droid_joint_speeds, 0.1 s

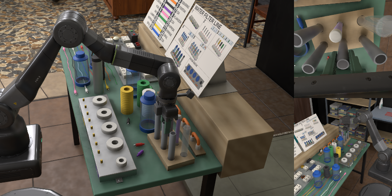R joints 11 48 58 0 74 -16, 657 -182 126, 0 0 -100, 8 -100 0, 24. Torso joints 395. Base. Camera 330 -1165 957, 21 80 -56, 97 -23 2

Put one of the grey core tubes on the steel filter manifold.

[0.00, 0.01, -0.02, 0.01, 0.02, 0.00, 0.82, 0.000, 0.000, 0.000, 0.00]
